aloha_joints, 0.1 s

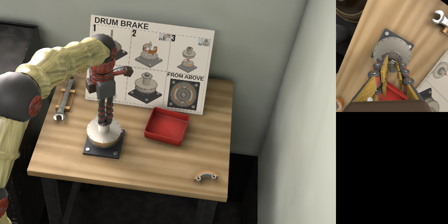R joints -6 5 32 83 0 60 -139, 597 64 145, 0 0 -100, 58 82 0, 17. Torso joints 103. Base. Camera -323 -588 1447, 60 28 -75, 49 -87 7
[-0.111, 0.083, 0.556, 1.443, 0.001, 1.055, -2.419, 0.13, 0.103, 0.000, 0.000, 0.000]

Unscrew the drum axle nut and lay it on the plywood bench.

[-0.107, 0.084, 0.554, 1.444, 0.009, 1.054, -2.715, 0.24, 0.103, 0.000, 0.000, 0.000]
